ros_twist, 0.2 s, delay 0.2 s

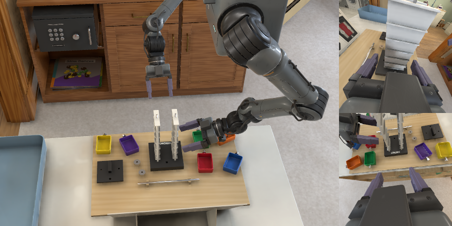R 243 -132 156, -5 71 -71, 100 7 0, 74. L 168 78 122, 94 -1 -35, -1 -100 1, 94. Base. Camera 352 1223 1449, -8 -69 -72, -100 9 1

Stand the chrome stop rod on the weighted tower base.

right_twist: {linear: {x: 0.000, y: 0.000, z: 0.000}, angular: {x: 0.00, y: 0.00, z: 0.00}}
right_gripper: {position: 0.074}
left_twist: {linear: {x: 0.012, y: 0.213, z: 0.016}, angular: {x: -0.01, y: 0.60, z: 0.00}}
left_gripper: {position: 0.094}
cmd_vel: {linear: {x: 0.000, y: 0.000}, angular: {z: 0.00}}
